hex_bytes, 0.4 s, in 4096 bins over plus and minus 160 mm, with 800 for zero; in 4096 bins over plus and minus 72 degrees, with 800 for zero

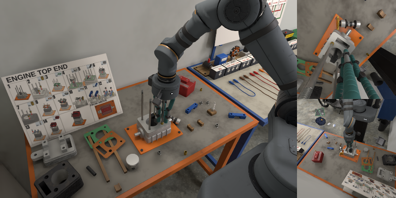R 70 575 559, 0 100 0, 94 0 34, 19. Base. Camera 684, 1 65 76, 100 -2 0

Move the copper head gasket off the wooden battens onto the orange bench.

7FE7FE64E800800800A55800800800
